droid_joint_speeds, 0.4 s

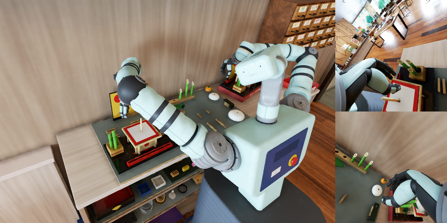R joints 130 88 -93 123 -127 97 -131, 499 -249 1056, 0 0 -100, 96 -27 0, 26, tips 13 20 104, 20 58 105, 5 59 105. L joints 134 65 -125 83 -118 145 -68, 499 350 1009, -2 2 -100, 79 -61 -2, 22, tips 13 -22 105, 20 -56 105, 5 -57 106. Torso joints 163. Base. Camera -178 592 1584, 65 -44 -62, -53 -85 5

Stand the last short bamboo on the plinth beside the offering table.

[0.01, 0.00, 0.00, 0.00, 0.00, 0.01, 0.00, 0.68, 0.000, 0.000, 0.000, 0.000, 0.000, 0.000, 0.000, 0.000, 0.000, -0.06, -0.49, 0.41, 0.21, -0.18, -0.50, -0.25, 0.73, 0.000, 0.000, 0.000, 0.000, 0.000, 0.000, 0.000, 0.000, 0.000, -0.001, 0.000, 0.000, 0.000]
